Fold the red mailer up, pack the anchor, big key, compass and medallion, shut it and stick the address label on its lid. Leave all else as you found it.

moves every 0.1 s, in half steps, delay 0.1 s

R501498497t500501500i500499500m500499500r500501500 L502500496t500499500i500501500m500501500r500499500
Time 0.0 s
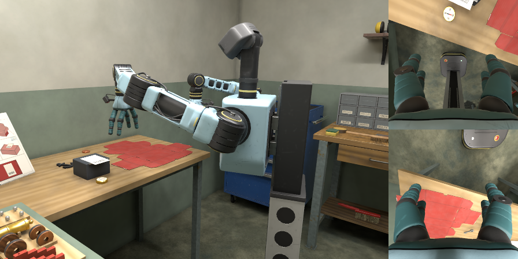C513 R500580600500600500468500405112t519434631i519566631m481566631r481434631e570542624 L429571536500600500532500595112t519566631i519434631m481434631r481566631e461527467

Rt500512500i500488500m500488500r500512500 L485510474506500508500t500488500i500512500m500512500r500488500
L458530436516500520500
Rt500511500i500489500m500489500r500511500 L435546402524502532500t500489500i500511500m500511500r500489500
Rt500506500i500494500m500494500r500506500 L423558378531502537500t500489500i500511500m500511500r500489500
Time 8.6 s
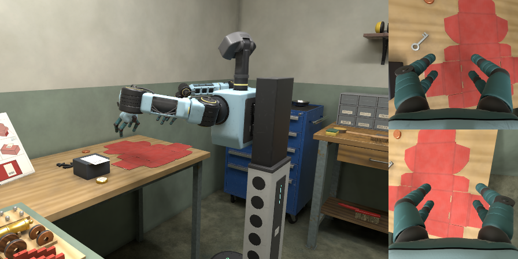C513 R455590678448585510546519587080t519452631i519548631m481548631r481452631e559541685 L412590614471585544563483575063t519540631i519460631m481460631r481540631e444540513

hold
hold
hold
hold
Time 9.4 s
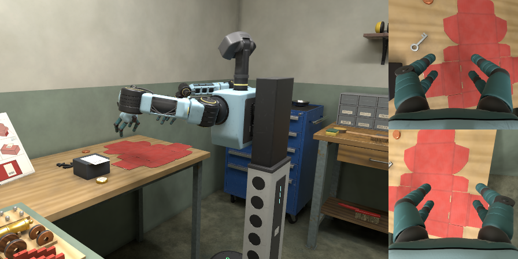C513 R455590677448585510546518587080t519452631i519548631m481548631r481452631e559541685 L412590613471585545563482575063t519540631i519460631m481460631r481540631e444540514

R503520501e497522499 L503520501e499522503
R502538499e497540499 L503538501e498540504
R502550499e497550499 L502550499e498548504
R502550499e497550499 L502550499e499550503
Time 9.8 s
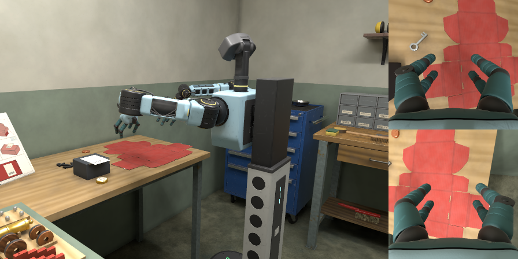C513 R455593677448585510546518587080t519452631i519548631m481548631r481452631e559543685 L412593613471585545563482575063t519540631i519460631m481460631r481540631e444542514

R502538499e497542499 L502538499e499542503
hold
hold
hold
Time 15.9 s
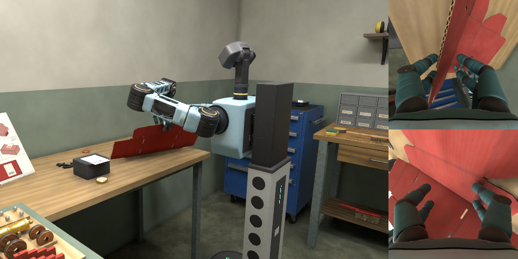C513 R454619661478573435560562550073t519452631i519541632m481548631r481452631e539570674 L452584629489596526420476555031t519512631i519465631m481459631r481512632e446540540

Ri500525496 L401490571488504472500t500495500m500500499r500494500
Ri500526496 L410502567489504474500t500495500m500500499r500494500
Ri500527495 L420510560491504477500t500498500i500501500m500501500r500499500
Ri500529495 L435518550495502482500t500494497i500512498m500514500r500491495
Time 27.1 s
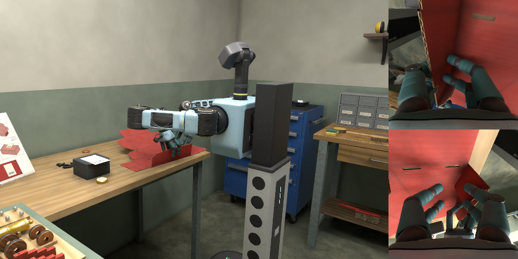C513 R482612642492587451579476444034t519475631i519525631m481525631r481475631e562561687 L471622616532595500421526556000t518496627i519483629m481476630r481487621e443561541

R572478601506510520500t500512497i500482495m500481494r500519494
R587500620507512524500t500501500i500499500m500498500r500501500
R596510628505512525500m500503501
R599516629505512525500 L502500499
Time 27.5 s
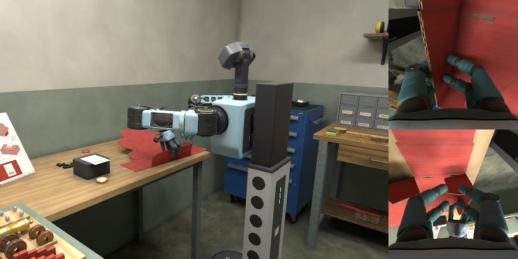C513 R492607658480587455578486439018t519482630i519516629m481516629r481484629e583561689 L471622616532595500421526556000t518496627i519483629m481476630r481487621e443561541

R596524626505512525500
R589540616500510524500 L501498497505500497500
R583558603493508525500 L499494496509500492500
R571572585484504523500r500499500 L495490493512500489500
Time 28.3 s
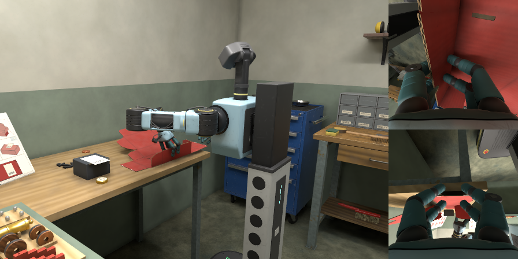C513 R515623687456575451574500433027t519478631i519522631m481521631r481478631e607565684 L471620616538592508423526559000t518496627i519483628m481476630r481487621e442562535

R443508432e463502513
R425498413505500497500 L502508499497500502500
R417490404510500490500 L506516505486500512500r500479478
R415472401521500481500 L510520508481500515500
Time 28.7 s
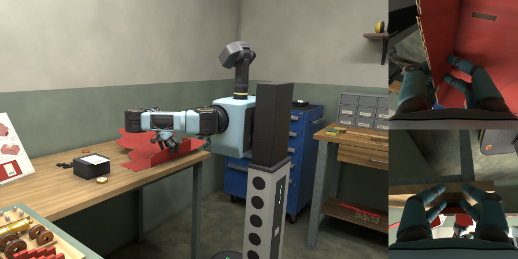C513 R508625679455575451574500433027t519478631i519522631m481521631r481478631e604565685 L470619615540591510424527559000t518496627i519483628m481476630r481487621e442562534

R417454404531500474500m500501500 L508518509483500514500
R423440410539500468500 L507512503490502510500
R433438420542500466500e368456509 Lt500492496i500533477r500480480e502498513
R456454447
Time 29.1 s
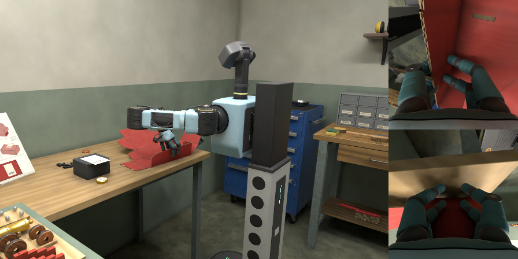C513 R494620665466585461574499433027t519478631i519522631m481522631r481478631e589564689 L471622617533595501422526556000t518496628i519483628m481476630r481487621e443561541

R485478481515502490500
R530502530495502506500 L502502499500500500500
R568516567481500515500
R599506590479500519500
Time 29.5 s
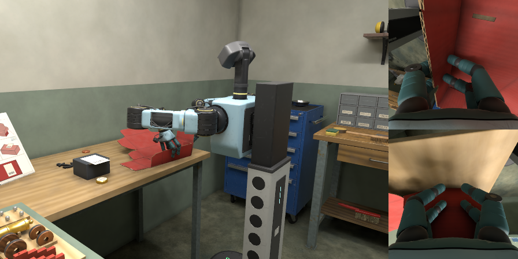C513 R490615660474592472574500433027t519478631i519522631m481522631r481478631e580560689 L471622616532595501422526557000t518496628i519483628m481476630r481487621e443560541

R608482593483500514500
R597442574491500508500
R577408544498500501500
R548388506507500493500 Li500533476r500480479
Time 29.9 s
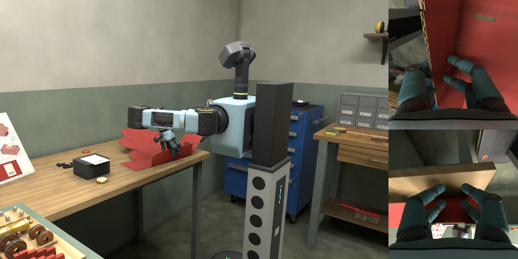C513 R506614674466586463574500432027t519478631i519522631m481522631r481478631e600561687 L471622617532595500421526556000t518496628i519483628m481476630r481487621e443560541

R522388468513498486500
R489408425517498483500
R463434390522498480500e415464522
R444460366523500477500
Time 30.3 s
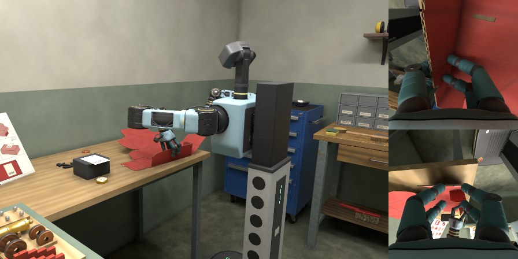C513 R510596670471590468574500433027t519478631i519522631m481522631r481478631e600557687 L471622617532595500421526556000t518496628i519483628m481476630r481487621e443560541

R433480357523500477500
R427502356519500478500
R422524359516498477500
R419540361513498476500
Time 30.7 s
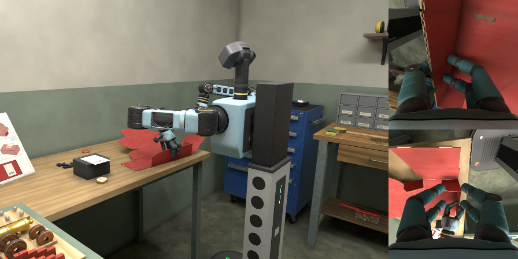C513 R501593651482596479574499433027t519478631i519522631m481522631r481478631e582552689 L471623617532595500421526556000t518496628i519483628m481476630r481487621e443560541

R420548370510496479500
R441540404506498484500
hold
R490510478
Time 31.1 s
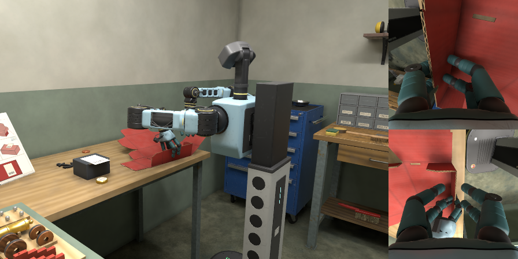C513 R488600630496599485575493434027t519478631i519522631m481522631r481478631e552549682 L471623617532595500422526556000t518496628i519483628m481476630r481487620e443560541

hold
hold
hold
R502530499t500504500i500496500m500495500r500505500
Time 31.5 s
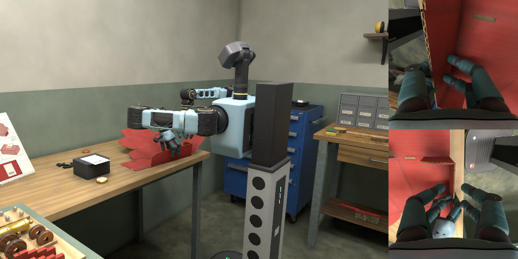C513 R488600629496599485574493434027t519478631i519522631m481522631r481478631e552549682 L471622616531595500422526556000t518496628i519483628m481476630r481487620e443560541

R502560499500502500500
R502580499t500504500i500496500m500495500r500505500e498530504
R502580499t500504500i500496500m500495500r500505500e497526502
R502570499t500504500i500496500m500495500r500505500
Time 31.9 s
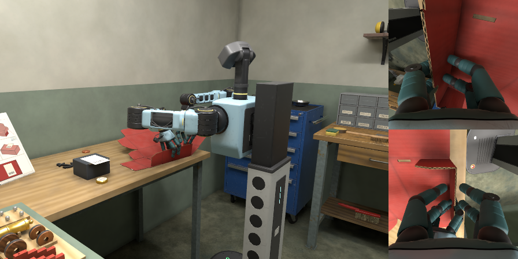C513 R488609629496599485574493433019t519482631i519518631m481518631r481483631e551552682 L471623616531595500422526556000t518496628i519483628m481476630r481487620e443560541

R502558499t500504500i500496500m500495500r500505500
R502540499t500504500i500496500m500495500r500505500
R502524499t500504500i500496500m500495500r500505500
R502512499t500504500i500496500m500495500r500505500
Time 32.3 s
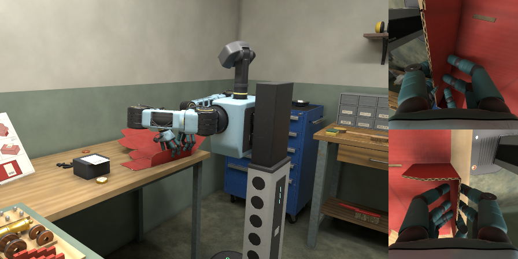C513 R488618629496599485574493433010t519487631i519513631m481512631r481488631e551555683 L471623616531595500422526556000t518496628i519483628m481476630r481487620e443560541

Rt500504500i500496500m500495500r500505500
Rt500504500i500496500m500500499r500505500
Rt500504500i500496500m500500499r500504500
Rt500501500i500499500m500497499r500502499
Rt500509495i500485492m500481491r500516491
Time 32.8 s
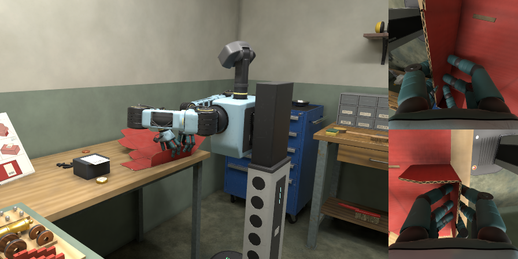C513 R488619629496599485574493433001t519493631i519510631m481511631r481493632e551556683 L471623617532595500422526556000t518496628i519483628m481476630r481487620e443560541

R502500499t500518489i500471481m500468481r500528481
Rt500523485i500464473m500462472r500536472
Rr500535473
hold
Lt500496498i500519490m500515495r500489490
Rt500521487 Lt500499500i500499500m500501500r500501500
Lt500502500i500498500m500498500r500502500
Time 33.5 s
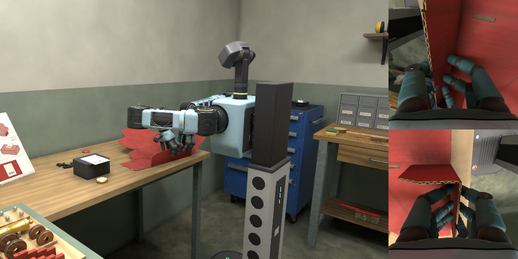C513 R488619629496599485574493433000t519495629i519508630m481508631r481495630e551556683 L471622617532595500422526556000t518497628i519482628m481475631r481487620e443560541

Lt500504500i500497500m500496500r500505501
Lt500518501i500490501m500490500r500521506
Lt500526502i500482502m500486500r500533509
Lt500523502i500487502m500492500r500529508
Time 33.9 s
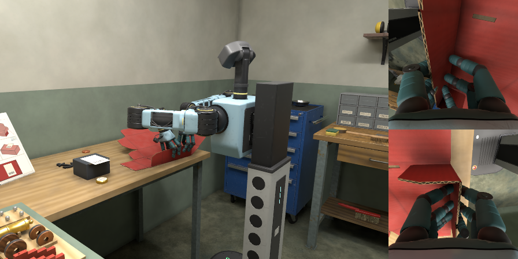C513 R488619629495599485574493433000t519495629i519508630m481508631r481496630e551556683 L471623616532595500422526557009t518503628i519478629m481470631r481493622e443560541

Lt500512502i500495501m500499500r500519505
Li500503500m500506500r500510502
Li500507500m500509500r500505501
Li500508501m500510500r500503501
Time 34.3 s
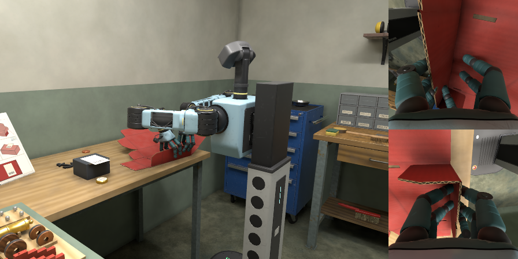C513 R488619629495599485574493433000t519495629i519508630m481508631r481496630e551556683 L471623616532595500422526556041t518525631i519467631m481464631r481521630e443560541

Lm500508500r500502501
hold
hold
L501498497
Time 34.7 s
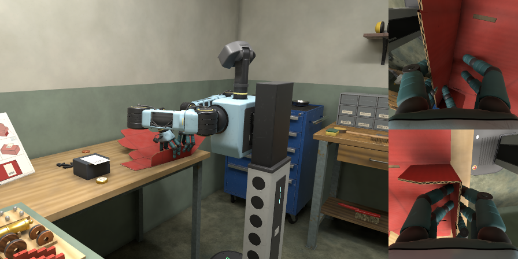C513 R488619629495599485574493433000t519495629i519508630m481508631r481496630e551556683 L471623616532595500422526556034t518525631i519475631m481474631r481525631e443560541

L498498494501502502500
L491496484505502504500
L482494471510504508500
R502502499 L468492454517508510500
L457490437522512514500
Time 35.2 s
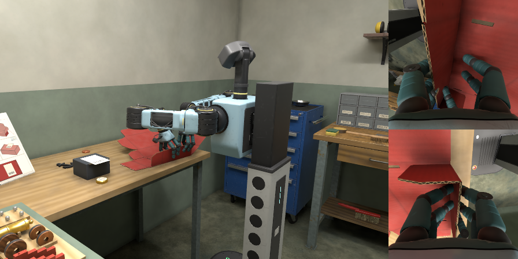C513 R488619629495599485574493433000t519495629i519508630m481508631r481496630e551556683 L470622615530595502422524558034t518525631i519475631m481474631r481525631e443560538

L447488423527514515500
R502502499 L438488414530514516500
Rt500520487m500463471r500534474 L431490407530510508500
R502502499 L421496404527508501500
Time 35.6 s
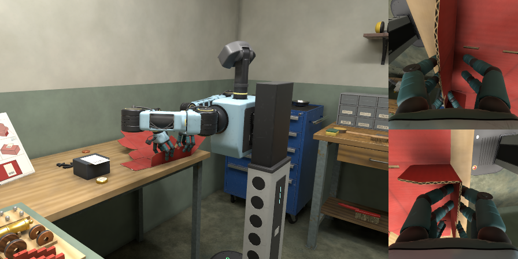C513 R488619629495599485574493433000t519495629i519508630m481508631r481496630e551556683 L460621603523596516425507566034t518525631i519475631m481475631r481525631e442560515

L418498416524504493500
L416500439521502488500
L422498478515500490500
L431496526509500492500
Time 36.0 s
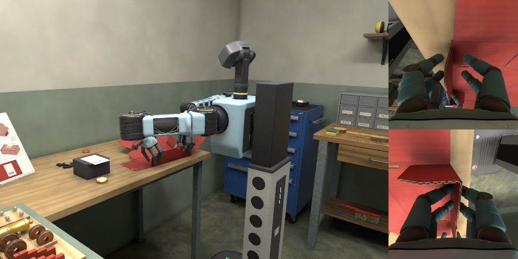C513 R488619629495599485574493433000t519495629i519508630m481508631r481496630e551556683 L447620591527592528427500568034t518525631i519475631m481475631r481525631e447562500

L452494567501502494500e475498573
L479494592494504492500e468494609
R503502501 L512496599489508488500
L542500593485510486500m500503500
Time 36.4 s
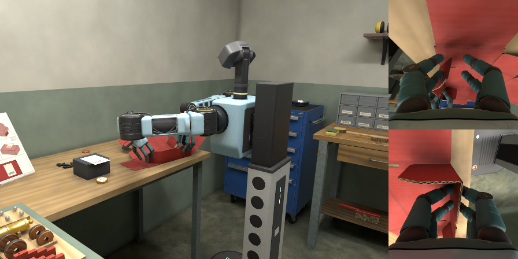C513 R487619629495599485574493433000t519495629i519508630m481508631r481495630e551556683 L440620598531590529428503569034t518525631i519475631m481473631r481525631e444562509

L564504575483512483500
R503502501500500500500t500519489i500465473m500463471r500534474 L580508552482512481500m500503500
L578510529483512483500
L568508511487510485500m500501500
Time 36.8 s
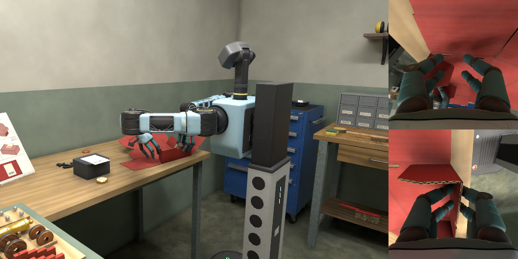C513 R487619629495599485574493433000t519495629i519508630m481508631r481495630e551557683 L448620610541589519433515573034t518525631i519475631m481475631r481525631e442562526

L529504497493504493500
L475496488505496504500
R502502499 L427486482518498519500m500499500
L401476476532508532500m500498500
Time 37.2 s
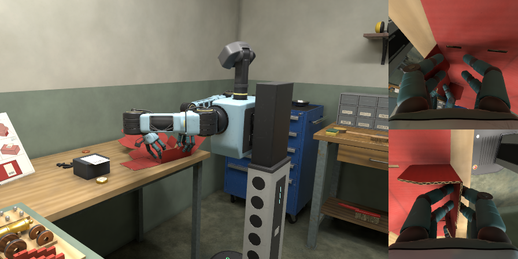C513 R487619629495599485573493432000t519495629i519508630m481508631r481495630e551557683 L454621611546588513436523574034t518525631i519475631m481477631r481525631e442563529

L403468472544530543500
L418462469552554551500
L432460469556574561500
L440460473559584564500
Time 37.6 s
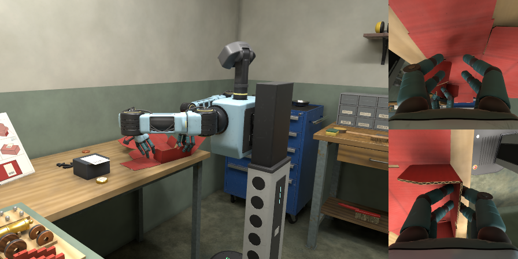C513 R487619629495599485573493432000t519495629i519508630m481508631r481495630e551557683 L439617608531591527444494583033t518525631i519475631m481476631r481525631e442562519

L438466484560590566500
L432476501560590566500
L422490520561590567500e507520478
L412504539561590567500
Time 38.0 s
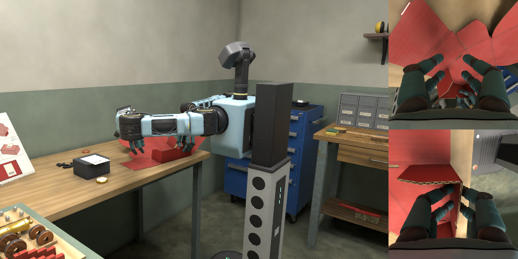C513 R488619629495599485573493432000t519495629i519508630m481508631r481495630e551557683 L428611606518587546495454589033t518525631i519475631m481475631r481525631e444563508

L407516552561588567500
L406524560560586566500
L422540556552572554500
L454560549536550538500
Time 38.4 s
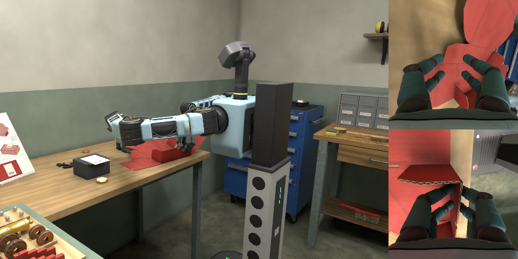C513 R487619629495599485573493432000t519495629i519508630m481508631r481495630e551556683 L412613614517572567558438552033t518525631i519475631m481475631r481525631e443571514

L494564548520528522500
L531550556
L556516556501502509500
L567480544492494510500
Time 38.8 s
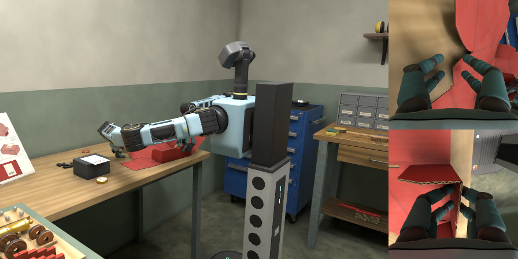C513 R487619629495599485573493432000t519495629i519508630m481508631r481495630e551556683 L410621621521566572573441533033t518525631i519475631m481475631r481525631e444576520

L572452533483488517500
L573434528473480524500
L574438537468476532500
L574454554466472538500
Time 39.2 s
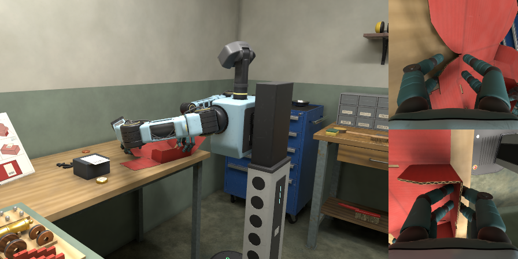C513 R487619629495599485573493432000t519495629i519508630m481508631r481495630e551556683 L420617627512572568576449541033t518525631i519475631m481474631r481525631e443571520

L568480570470470540500e496438593
L559506578473470543500e504452619
L547528579480474541500m500503500
Rt500518490i500464472m500462470 L537546572483476536500m500504500
